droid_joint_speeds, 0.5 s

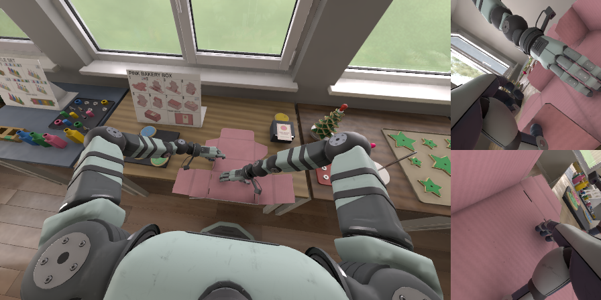R joints 87 15 36 94 -1 -2 -105, 389 -5 -2, 2 1 -100, -1 100 1, 81, tips 13 -31 89, 18 109 90, 4 112 90, -11 111 88. L joints 82 35 37 80 -32 -31 -109, 473 84 66, 12 -49 -86, -3 87 -50, 28, tips 13 -11 90, 13 -68 91, 6 -36 62, -8 -34 56. Torso joints 758. Base. Head 7 58. Camera 120 8 736, 52 7 -85, 12 -99 0

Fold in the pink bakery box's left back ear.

[-0.01, 0.00, 0.00, -0.01, 0.00, 0.00, 0.00, 0.00, 0.002, 0.001, 0.000, 0.001, 0.003, -0.002, -0.002, -0.004, 0.000, 0.000, 0.000, 0.000, -0.12, -0.29, 0.07, -0.12, 0.21, 0.24, -0.04, 0.65, 0.002, 0.000, 0.000, 0.000, 0.000, 0.000, 0.000, 0.000, 0.000, 0.000, 0.000, 0.000, 0.003, 0.000, 0.000, 0.000, 0.00, 0.00]
